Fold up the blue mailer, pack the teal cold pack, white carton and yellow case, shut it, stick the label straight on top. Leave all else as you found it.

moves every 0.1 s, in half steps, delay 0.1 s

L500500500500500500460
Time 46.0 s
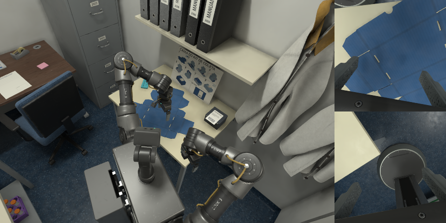C550 R540748368500600500545500411110e580661322 L506755456500600500455500590110e449661462

L495500503500506500500
L484500508500518500500
L464498518501538497500
L441498529501562497500
L426500534500580496500e404536491
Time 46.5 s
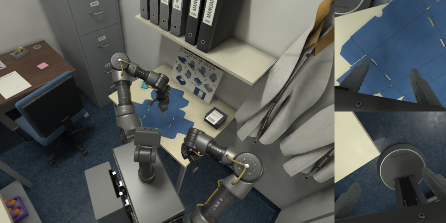C550 R540748368500600500545500411110e580661322 L501755458501600500473500596070e444663463

L418500538500588496500e406514472
L416498541500590496500e414500460
L414496542501592497500e420504459
L416498541501592497500e432508462
L414500542499592498500e441502462
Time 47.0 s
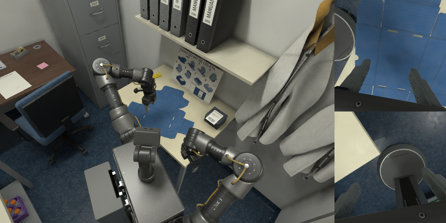C550 R540748367500600500545500411110e580661322 L478755469505600497555500583070e418669455

L416498541497588499500e458492465
L421498539497584499500e473486469
L435498532497568499500
L455498522500548500500
L475498512500526500500
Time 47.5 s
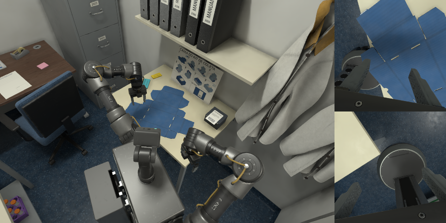C550 R540748368500600500545500411110e580661322 L461755478503600491594500533070e411667448

hold
L498500501500502500500
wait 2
B500500499
B500500494
B500500486
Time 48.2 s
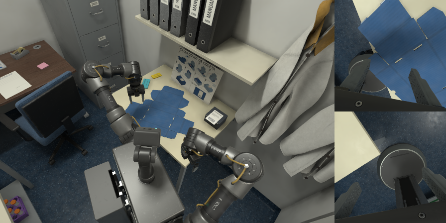C550 R540748367500600500544500410110e580661322 L460755479503600491596500528070e411666448

B500500475
L504498498 B500500465
R503500496 B500500456
B500500448
L502500499 B500500441
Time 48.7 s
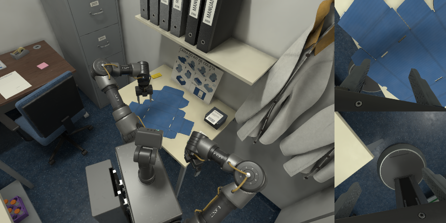C550 R545748361500600500536500407110e579661312 L476755480502600491598500519070e424666454

B500500434
L502498499500502500500 B500500428
L502498499 B500500423
B500500420
B500500418
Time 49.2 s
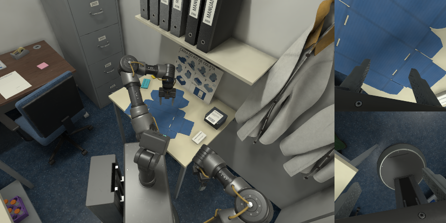C550 R553748341500600500509500400110e572661281 L520755474499600491600500491070e467666464

B500500416
B500500418
B500500418
B500500419
B500500423
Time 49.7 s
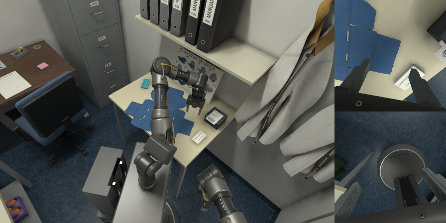C550 R556748317500600500478500402110e556661255 L564755454497600491592500461070e511666460

B500500430
B500500435
L498500501 B500500442
B500500449
L498500501 B500500457
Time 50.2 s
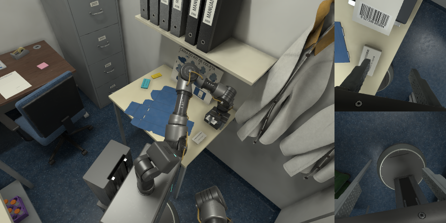C550 R554748299500600500457500410110e542661240 L592755431495600492581500442070e537666451

B500500467
B500500477
L499500503 B500500487
R499500503 L497500504500498500500 B498500495
B492500499
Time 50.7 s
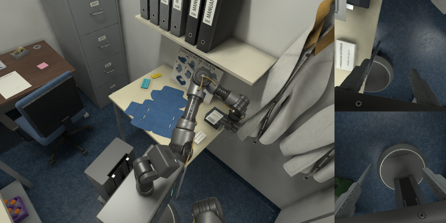C550 R551748291500600500447500415110e533661234 L603755418494600493574500433070e551666443

R499498503 B482500501
B470500500
B460500500
B451500500
B444500500
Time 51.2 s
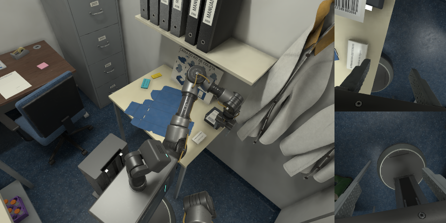C550 R541748297500600500447500415110e523661240 L593755424494600493575500433070e541666450

B438500500
B434500499
B430500499
B431500499
B433500500
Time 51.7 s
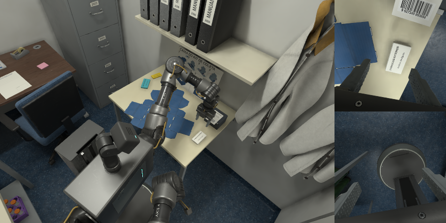C550 R513748315500600500447500415110e495661257 L565755442494600493575500433070e513666467

B437500500
B443500500
B450500499
B458500499
B468500500
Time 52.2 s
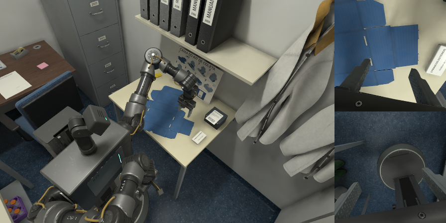C550 R485748332500600500447500415110e468661274 L538755459494600493575500433070e486666484

B479500500
B489500500
B497500503
B501500510
B501500519
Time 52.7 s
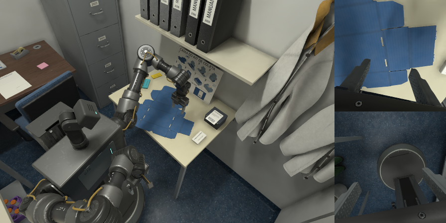C550 R477748337500600500447500415110e459661280 L529755464494600493575500433070e478666489

B500500527
L497500504 B500500535
L497500504 B500500542
B500500550
B500500556
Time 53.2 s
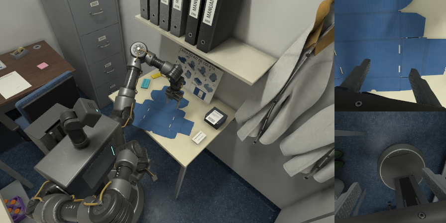C550 R480748346500600500458500409110e471661288 L516755479495600492582500443070e459666498

R499500503 L498498501 B500500563
R499500503 B500500568
B500500572
L497500499 B500500577
B500500580
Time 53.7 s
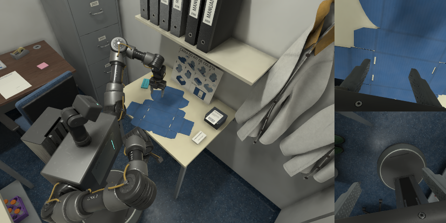C550 R483748363500600500479500402110e485661303 L489755500497600491593500462070e432666507

B500500583
B500500585
B500500585
L500498500 B500500586
B500500585
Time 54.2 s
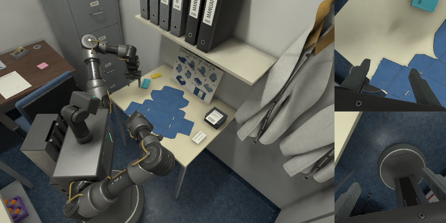C550 R480748387500600500509500400110e500661331 L445755520499600491600500492070e388666509

B500500583
B500500581
B500500577
B500500574
B500500569
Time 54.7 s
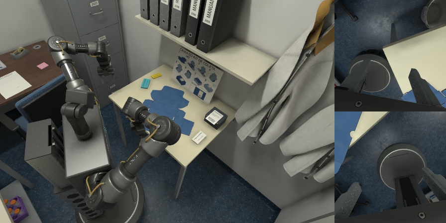C550 R470748409500600500538500408110e506661361 L396755525502600491598500522070e346666497

B500500564
L502500499 B500500558
B500500552
B500500544
B500500536
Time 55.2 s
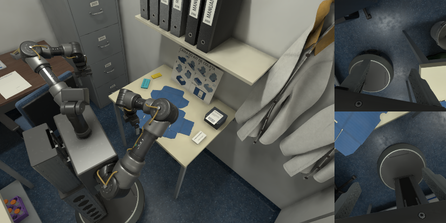C550 R457748424500600500560500420110e503661388 L358755519504600492589500545070e314666478

B500500528
L504498500 B500500521
R502500499 B500500513
R504500498
hold
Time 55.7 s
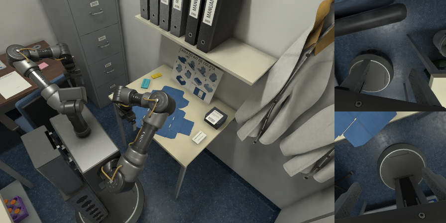C550 R452748428500600500566500425110e502661394 L346755515505600492585500552070e307666472

L502500499
hold
hold
hold
R500496500 L500496500
R500490500e500490500 L500488500e500490500
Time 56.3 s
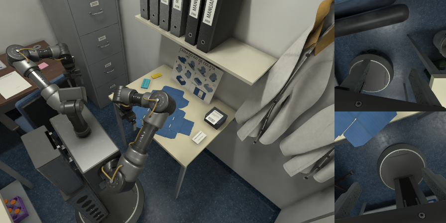C550 R452748428500600500566500425110e502661394 L346755515505600492585500552070e307666472

R500480500e500480500 L500480500e500480500
R502470499e501470502 L499470498e500468500
R501462497e500462500 L501462497e500462500
R499452498e499454498 L502452499e499454498
R500446500e498450496 L500444500e501450497
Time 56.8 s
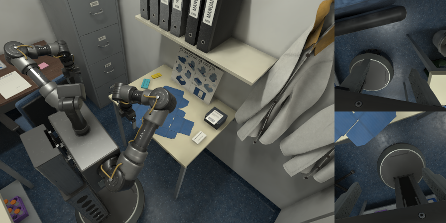C550 R453742428500600500566500425110e502656394 L346749515505600492585500552070e307660472

R500446500e498450496 L500446500e501450497
R502454499e499454498 L500452500e500454500
R502458499e500456500 L502458499e500456500
R500458500e500458500 L500456500e500456500
R500454500e500456500 L500454500e500456500
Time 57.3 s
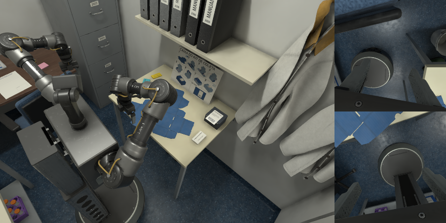C550 R453729428500600500566500425110e502641393 L346735515505600492585500552070e307646472

R500456500e501458502 L500456500e500458500
R500456500e500456500 L499456498e500456500
R499458498e500458500 L499458498e500458500
R500458500e500458500 L500458500e500458500
R502460499e501460502 L502460499e501460502
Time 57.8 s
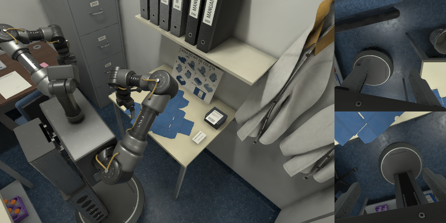C550 R452717428500600500566500425110e502630393 L346724515505600492585500552070e307635472

R502458499e500456500 L502456499e500456500
R501454497e500454500 L500454500e500456500
R500456500e500456500 L500456500e500456500
R500456500e500458500 L499456498e500456500
R500458500e500458500 L499456498e500456500
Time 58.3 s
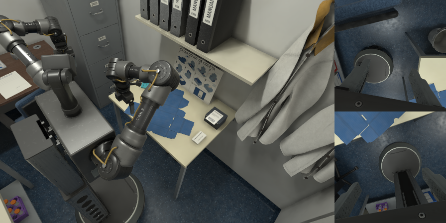C550 R453707428500600500566500425110e502621393 L346714515505600492585500552070e307626472

R500456500e500456500 L500456500e500456500
R500458500e500458500 L502458499e499458503
R499458498e500458500 L502458499e500458500
R500458500e500458500 L500458500e500458500
R502458499e500458500 L500458500e500458500
